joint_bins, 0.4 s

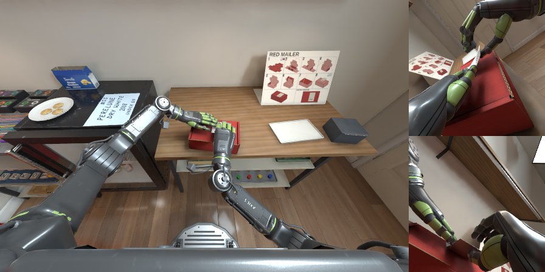R joints 8 12 -48 113 -75 -60 74, 494 -67 940, 87 -13 -47, 46 -7 88, 21, tips 15 29 124, 21 65 125, 4 65 126, -12 65 122, -28 67 110. L joints 57 19 -53 58 101 -68 -69, 555 22 859, -2 -31 -95, -4 95 -31, 28, tips 56 -104 74, 27 -144 97, 4 -150 106, -17 -141 102, -40 -123 85. Torso joints 412. Base. Head 0 50. Camera 98 1 1377, 64 0 -77, 0 -100 0

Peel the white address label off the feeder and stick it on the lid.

132 127 131 124 131 131 129 58 128 127 129 128 128 128 128 128 128 128 128 128 128 128 128 131 125 122 122 121 125 134 42 128 128 128 128 127 127 128 125 125 128 127 127 128 128 128 128 128 128 128 128 128
